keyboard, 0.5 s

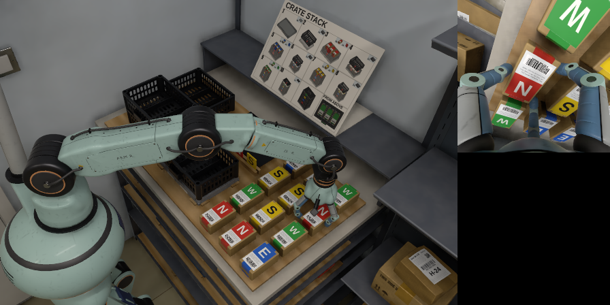R 259 1041 763, 0 100 0, -62 0 78, 79, tips 0 -47 147, 41 24 146, -41 24 146. Base. Camera 1091, 0 71 70, 100 0 0

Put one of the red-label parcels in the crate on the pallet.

> x27 thumb 0 9 -3 index -8 -7 -3 middle 9 -7 -3
